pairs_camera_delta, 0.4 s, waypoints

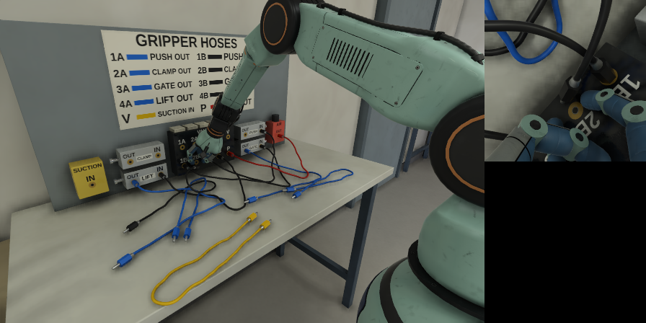R -158 4 938, -43 67 61, -68 -68 27, 33, tips 0 28 100, 19 15 147, -21 0 141. Base. Camera 413, -1 -93 -37

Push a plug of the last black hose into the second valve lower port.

position x=-1 y=-1 z=+1 rotation rx=+0.0 ry=+0.1 rz=+0.0 grip=+7 thumb thumb_x=+0 thumb_y=+1 thumb_z=+2 index index_x=-9 index_y=-1 index_z=+1 middle middle_x=-14 middle_y=+11 middle_z=+5 | base forward=+0 left=+0 turn_left=+0.0
